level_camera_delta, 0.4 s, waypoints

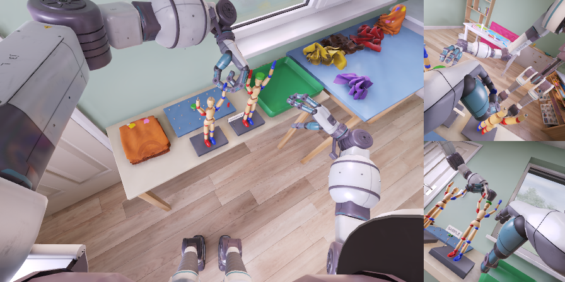R 358 615 469, -66 50 56, -38 -87 33, 119, tips 21 -14 152, 30 130 154, 6 130 154. L 45 457 446, -40 61 -69, -90 -11 42, 0, tips 25 -43 132, 28 -65 135, 8 -56 78. Base. Camera 1510, 0 88 48, 100 0 0

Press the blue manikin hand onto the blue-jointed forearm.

R500501500t500500500i500500500m500500500 L494500497500500500500t500501500i500499500m500500500 B500500500
